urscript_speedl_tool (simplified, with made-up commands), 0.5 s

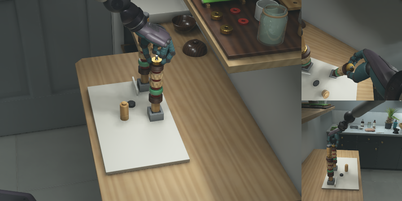R 23 826 1250, -1 100 1, 100 1 5, 24, tips 14 27 124, 24 66 125, 6 66 125, -10 42 57, -22 41 52. Base. Camera 1061, 0 62 79, 100 -1 0

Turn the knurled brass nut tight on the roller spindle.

speedl(in_tool([0.000, 0.001, -0.002, 0.00, 0.00, 1.69]), a=5)
rq_move(232)
set_thumb([0.000, 0.000, 0.000])
set_index([0.000, 0.000, 0.000])
set_middle([0.000, 0.000, 0.000])
set_ring([-0.002, 0.003, -0.002])
set_little([0.000, 0.000, 0.000])
set_base([0.000, 0.000, 0.000])
